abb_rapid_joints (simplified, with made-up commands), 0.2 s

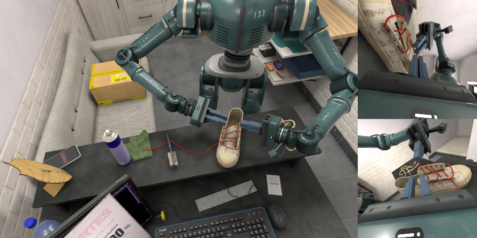R joints 56 53 -80 110 -37 26 -74, 416 -26 95, 11 97 -24, 98 -15 -15, 14. L joints 54 36 -61 80 -41 77 -7, 441 48 113, -37 -90 -22, -24 -13 96, 2. Torso joints 486. Base. Camera 951 -30 785, -59 -19 -79, -20 98 -9
T_ROB_R: MoveAbsJ [55.9,53.1,-79.9,110.2,-37.4,26.1,-74.2], v10, fine, tool0;
T_ROB_R: g_MoveTo 14.0;
T_ROB_L: MoveAbsJ [54.2,36.3,-61.3,79.7,-41.4,76.8,-6.8], v10, fine, tool0;
T_ROB_L: g_MoveTo 2.1;
Set_torso [486.3];
Set_base [0.0,0.0,0.0];

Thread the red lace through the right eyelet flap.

T_ROB_R: MoveAbsJ [56.1,53.0,-80.3,110.0,-37.6,26.0,-73.9], v10, fine, tool0;
T_ROB_R: g_MoveTo 14.2;
T_ROB_L: MoveAbsJ [51.6,38.2,-61.3,79.8,-37.0,76.0,-0.3], v80, fine, tool0;
T_ROB_L: g_MoveTo 0.2;
